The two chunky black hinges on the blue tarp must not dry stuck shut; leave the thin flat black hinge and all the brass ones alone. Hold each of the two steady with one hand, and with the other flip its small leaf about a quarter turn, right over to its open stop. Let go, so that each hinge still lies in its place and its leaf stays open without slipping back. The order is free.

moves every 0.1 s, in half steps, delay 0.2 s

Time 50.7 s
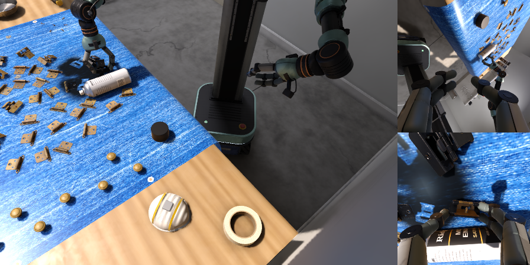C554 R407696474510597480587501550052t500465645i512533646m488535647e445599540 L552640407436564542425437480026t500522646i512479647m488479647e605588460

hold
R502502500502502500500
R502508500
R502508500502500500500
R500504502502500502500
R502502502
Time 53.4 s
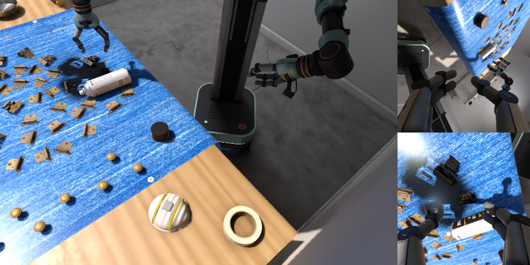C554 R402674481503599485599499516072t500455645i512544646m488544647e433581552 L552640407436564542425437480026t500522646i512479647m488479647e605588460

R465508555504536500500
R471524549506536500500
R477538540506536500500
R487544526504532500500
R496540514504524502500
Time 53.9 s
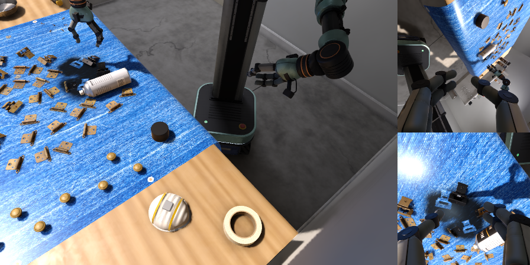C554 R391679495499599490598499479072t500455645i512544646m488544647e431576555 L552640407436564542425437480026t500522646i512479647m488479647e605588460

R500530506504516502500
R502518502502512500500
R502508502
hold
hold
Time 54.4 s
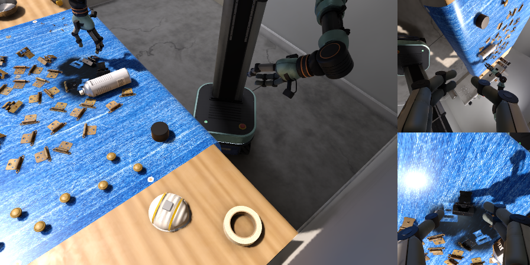C554 R390687497497600492594500465072t500455645i512544646m488544647e436585553 L552640407436564542425437480026t500522646i512479647m488479647e605588460

R504496502
hold
hold
hold
R500512500t500502500i500499500m500499500
R500528496500498502500t500506500i500496500m500496500
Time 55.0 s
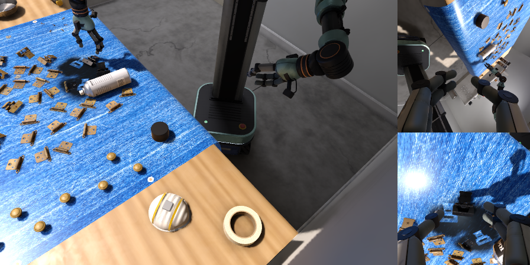C554 R391687497497600492594500465072t500455645i512544646m488544647e436585553 L552640407436564542425437480026t500522646i512479647m488479647e605588460

R502538494t500501500i500499500m500499500
R502540494t500505500i500496500m500496500
R502532496t500499500i500499500m500499500
R504522498498498500500
R502512500t500499500
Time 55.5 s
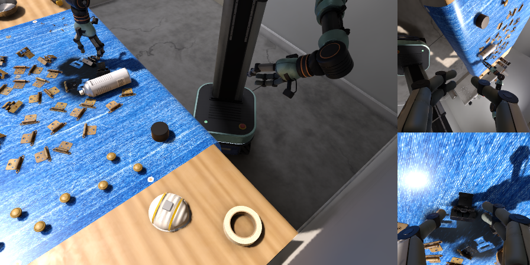C554 R390695496497600492594500466065t500459646i512541647m488541647e441594546 L552640407436564542425437480026t500522646i512479647m488479647e605588460

R502506502
R502502502
hold
hold
hold
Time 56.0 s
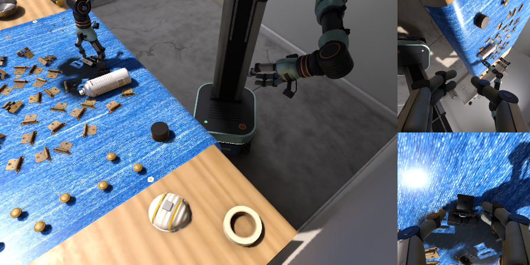C554 R390699495497600491594500467065t500458646i512541647m488540647e442596544 L552640407436564542425437480026t500522646i512479647m488479647e605588460

hold
R502498502i500499500m500499500
R502500502502502502500t500504500i500497500m500497500
Rt500503500
R502498500500500500500t500511500i500489500m500489500
Rt500512500i500488500m500488500
R502498502t500512500i500488500m500488500
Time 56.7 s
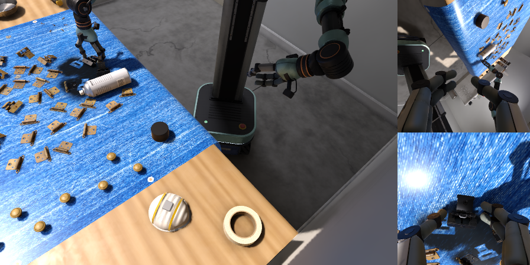C554 R390699495496600492594501466060t500461646i512538647m488538647e443596543 L552640407436564542425437480026t500522646i512479647m488479647e605588460

Rt500501500i500499500m500499500
Rt500503499i500499499m500497499
Rt500506498i500498499m500495498
Rm500495499
Rt500507499i500496500m500494499
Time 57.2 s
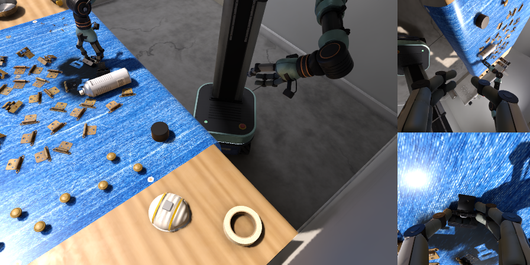C554 R390699495497600492594500466042t500470646i512529647m488530647e443596543 L552640407436564542425437480026t500522646i512479647m488479647e605588460

Rt500506499m500493499
hold
Ri500497499
R502496502
R502488502
R502480502
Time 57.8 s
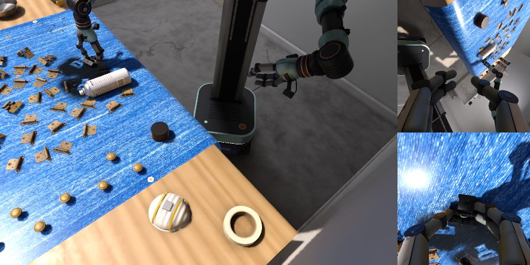C554 R390699495497600492594500466040t500471645i512527646m488529647e443596543 L552640407436564542425437480026t500522646i512479647m488479647e605588460

R502470502500500498500
R504462502500498498500
R502442502498492494500
R506426500494486490500
R514408492490480486500
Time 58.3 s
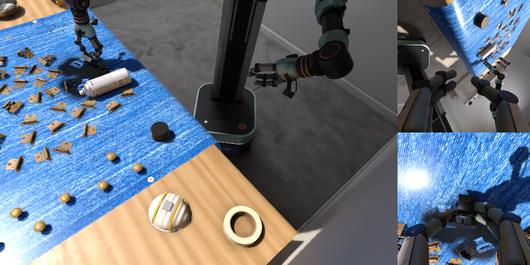C554 R390691495499600492595498468040t500471645i512527646m488529647e438590549 L552640407436564542425437480026t500522646i512479647m488479647e605588460

R530402487486476482500
R553410475484474482500
R573424464484474482500
R587446456484474482500
R595462452484474482500
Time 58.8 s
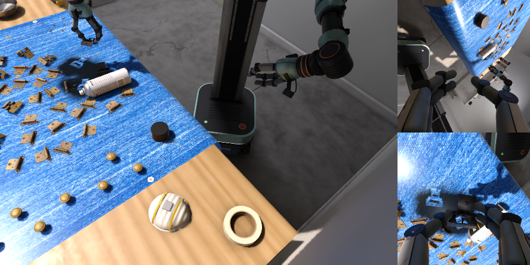C554 R401669490516597483598482490040t500471645i512527646m488529647e426565554 L552640408436564542425437480026t500522646i512479647m488479647e605588460

R599478452484474482500
R599486452482476484500
R601488452482476484500
R601488452482476484500
R601490450482474484500
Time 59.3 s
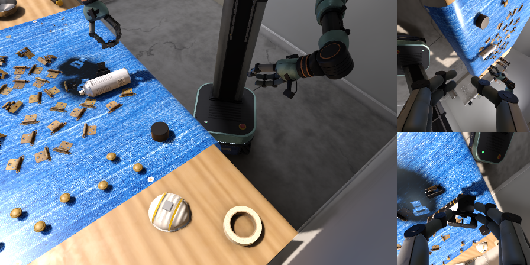C554 R424664477533591475594469513040t500471645i512527646m488529647e426564553 L552640407436564542425437480026t500522646i512479647m488479647e605588460

R597490450484474486500
R599490448484476484500
R599490448484476484500
R599490450482476484500
R599490450482476486500
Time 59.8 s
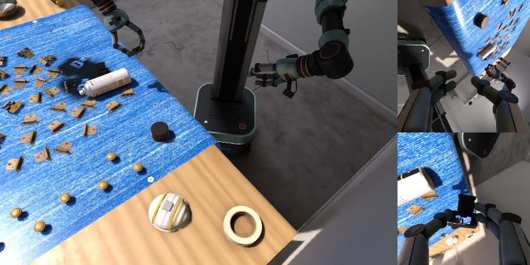C554 R452662462554580473582459541040t500471645i512527646m488529647e438589552 L552640407436564542425437480026t500522646i512479647m488479647e605588460

R599490450484476486500
R599490448484476486500
R599490448484476484500
R599490450484474484500
R599490450484474486500
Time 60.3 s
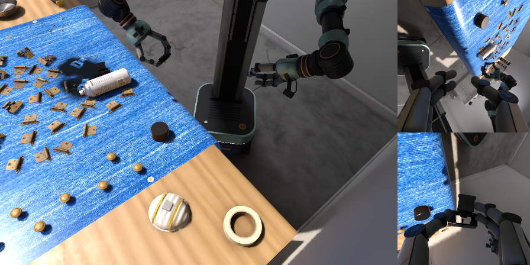C554 R476660449568568475566457562040t500471645i512527646m488529647e451604543 L552640407436564542425437480026t500522646i512479647m488479647e605588460

R599490450484476486500
R597492450484476486500
R599492448484476486500
R599490448482476486500
R597490450484476486500
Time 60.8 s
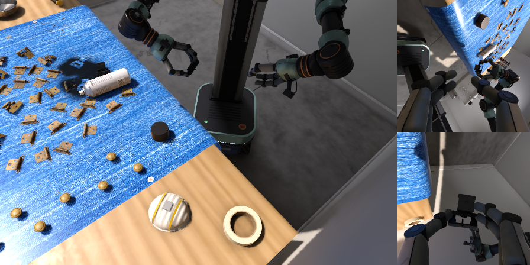C554 R505657434583553485540460582040t500471645i512527646m488529647e474615520 L552640407436564542425437480026t500522646i512479647m488479647e605588460

R597490450484476488500
R595490450484476488500
R585492456486480488500
R573492464488482490500
R553494475492486494500
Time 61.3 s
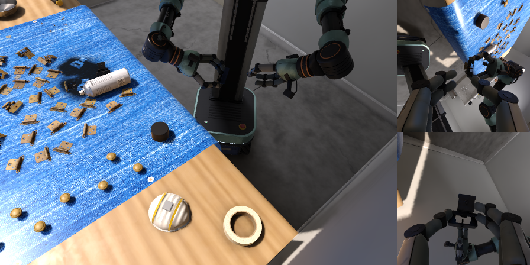C554 R530655421591540497517469594040t500471645i512527646m488529647e490611498 L552640407436564542425437480026t500522646i512479647m488479647e605588460

R538494483494490494500
R524496489496494496500
R518496492496496498500
hold
R504496502
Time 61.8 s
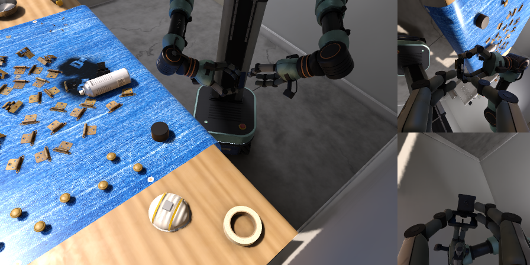C554 R540654416593536503507473596040t500471645i512527646m488529647e495604488 L552640407436564542425437480026t500522646i512479647m488479647e605589460

R500496502
hold
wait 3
R500496504
hold
hold
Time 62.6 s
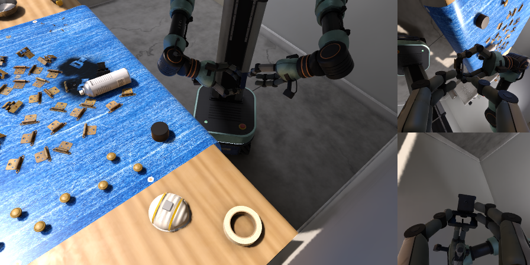C554 R540654415593536503507474596040t500471645i512527646m488529647e495603487 L552640407436564542425437480026t500522646i512479647m488479647e605588460

R500498504
hold
hold
L492510510500502502500t500497499i500502499m500502499
L480524518t500491497i500507498m500507498
L474530521502502502500t500497499i500503499m500502499
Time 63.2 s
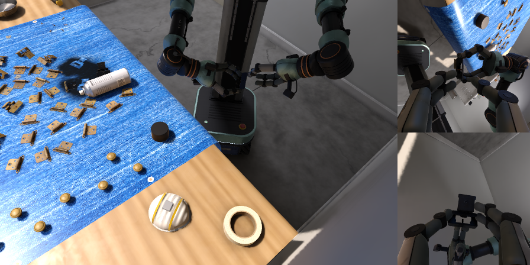C554 R540655415593536503507474596040t500471645i512527646m488529647e495603487 L552640407435564542425437480026t500522646i512479647m488479647e605588460

L474528521t500490497i500508498m500508498
L480520518t500501502i500501501m500501501
L486514516t500496499i500504499m500503499
L494504510t500485494i500512496m500512496
Lt500498500i500501500m500501500
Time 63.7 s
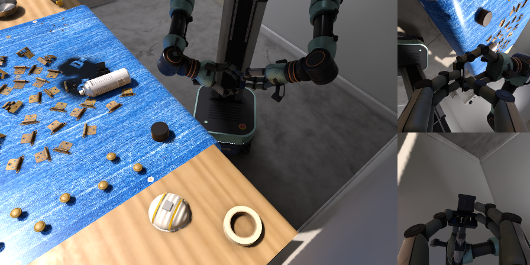C554 R540655415593536503507474596040t500471645i512527646m488529647e495603487 L546648411435563544425436481012t500514644i512485646m488485645e602587460

Lt500493498i500506499m500506499
Lt500504503i500498502m500497502
Lt500490495i500508497m500508497
Lt500480488i500516492m500516492
Lt500476485i500519490m500519491
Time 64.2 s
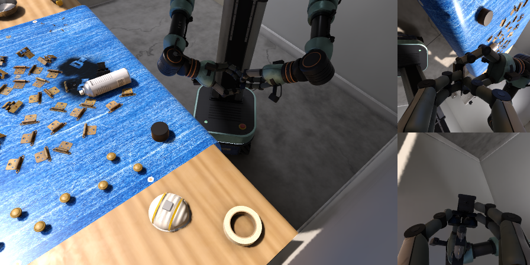C554 R540655415593536503507474596040t500471645i512526646m488529647e495603487 L545648412435563543425436481001t500508643i512491645m488490645e602587460

Li500519490m500519491
hold
Li500520490
Lm500519490
hold
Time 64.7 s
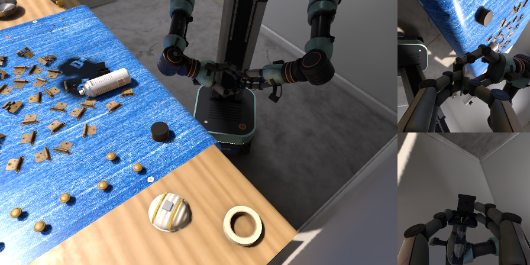C554 R540655415593536503507474596040t500471645i512526646m488529647e495603487 L545648412435563543425436481000t500505641i512493644m488492644e602587460

hold
hold
L500496506
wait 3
Rt500503500i500498500m500497500 L502496506
Rt500499500i500499500m500499500
Rt500498500i500502500m500501500
Rt500497500i500503500m500503500
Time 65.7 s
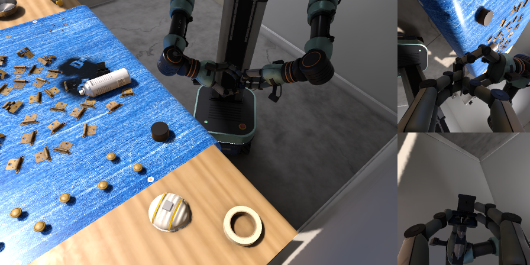C554 R540655415593536503507474596040t500471645i512526646m488529647e495603487 L545648412435563543425436481000t500505641i512493644m488492644e602588461

Rt500496500i500504500m500504500
Rt500492500i500508500m500508500
Rt500492500i500509501
hold
Ri500505500
hold
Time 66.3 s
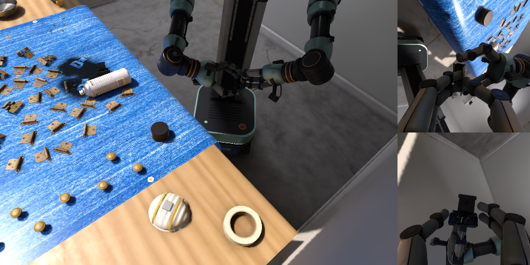C554 R540655415593536503507474596056t500463646i512534646m488537647e495603487 L545648412435563543425436481000t500505641i512493644m488492644e602588461

hold
hold
R500498506500504500500t500498500i500502500m500502500
R498500508500508498500
R498502510502514498500
R498502510502520498500
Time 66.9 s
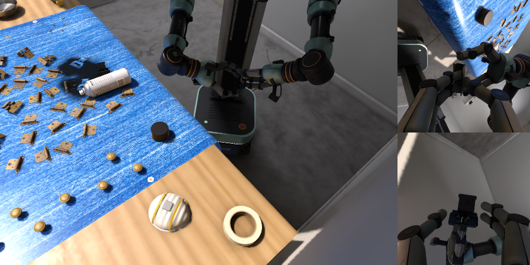C554 R540654415593536503508474596062t500460646i512539646m488539647e495604488 L545648412435563543425436481000t500505641i512493644m488492644e602588461

R498506514500524498500
R496508516500528496500
R496510516502532496500
R496512516502536496500
R498512516502536496500
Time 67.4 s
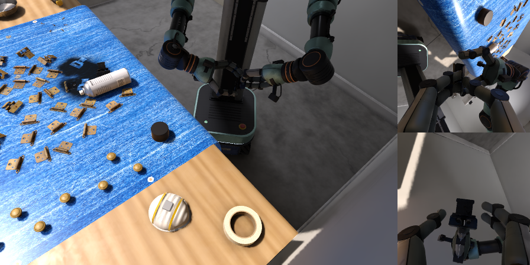C554 R539656417593534486525472593065t500458646i512540646m488540647e495613502 L545648412435563543425436481000t500505641i512493644m488492644e602588461

R498514516502536496500 Lt500479487m500520489
R500518516502536498500
R500520516504534500500
R500522510504530500500
R498522502502524500500
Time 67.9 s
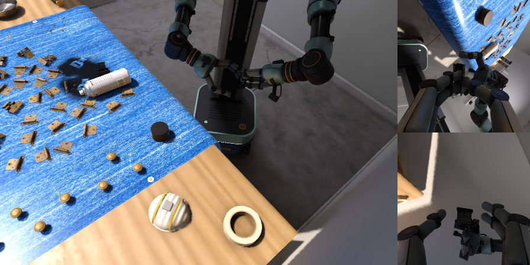C554 R538660420584532457552469580065t500458646i512540646m488540647e498621522 L545648412435563543425436481000t500505642i512493644m488492644e602588461

R498522488502516500500
R494518478500508500500
R488508478
R482498488
R478494498500500502500
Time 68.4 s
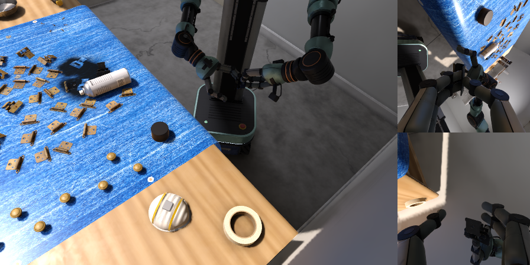C554 R537666418575534443566468568065t500458646i512540646m488540647e502622527 L545648412435563543425436481000t500505642i512493644m488492644e602588461

R478490504
R476488503
R476486501
R478484500m500499499 Lt500480488i500521489
R478484498m500498499
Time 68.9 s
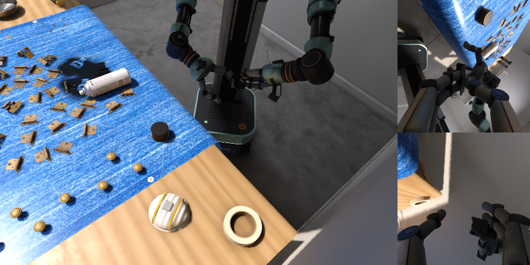C554 R531665417575534443567468568066t500458646i512540646m488542647e497621526 L545648412435563543426436481000t500505641i512492645m488492644e602588461

R478482498
R480478498 Li500523487m500522488
R482478496m500495500
R486478496 Lt500481490i500524486m500522487
R492486498m500494500
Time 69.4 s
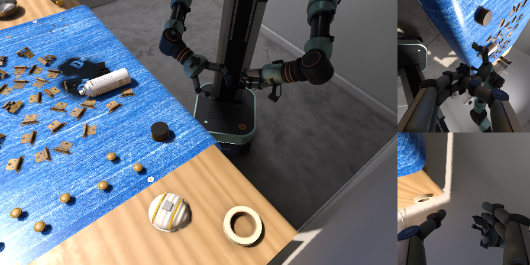C554 R526662416574534443567468567067t500458646i512540646m488544646e494621526 L545648412435562543426436480000t500504641i512491646m488491645e602588461

hold
hold
Rm500501500
Rm500502500
Rm500503500
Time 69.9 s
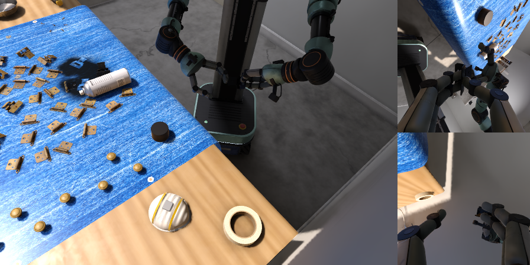C554 R524659415575534443566468568064t500458646i512540646m488538646e492621525 L545648412435563543425436481000t500505642i512493645m488492645e602588461

hold
Rm500503500
R502498500
hold
R502498502
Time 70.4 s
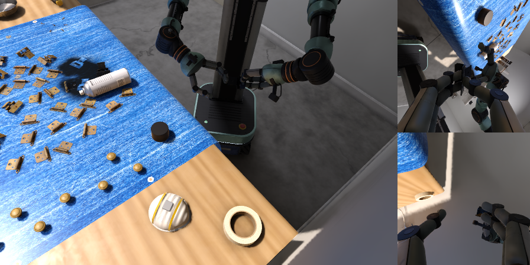C554 R524659415575534443566468568065t500458646i512540646m488540646e492621525 L545648412435563543425436481000t500505642i512493645m488493644e602588461

hold
R502502506
R504512510m500500501
R510512508m500499500
R518500500m500499500
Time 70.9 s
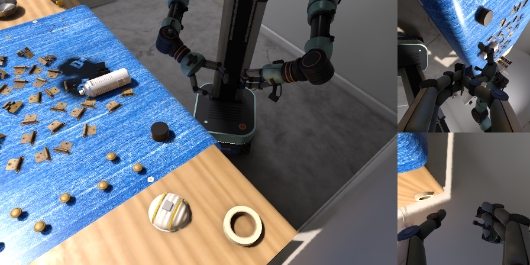C554 R524660415575534443566468568066t500458646i512540646m488542646e492621525 L545648412435563543425436481000t500505642i512493645m488493644e602588461

R520486494 L502496504
R514476488
R504470488
R496468488
R492470490
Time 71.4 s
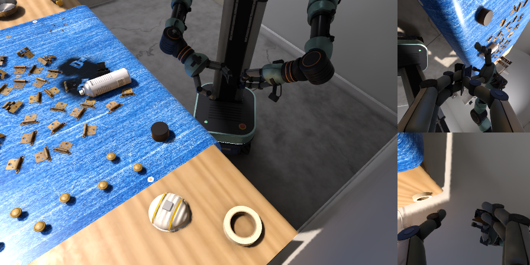C554 R527658414575534443566468568065t500458646i512540646m488541647e495621524 L545648412435563543425436481000t500505642i512493645m488493644e602588461

R494472490
R498476492
L502500508500500500500
R504498502
R506514510m500502500
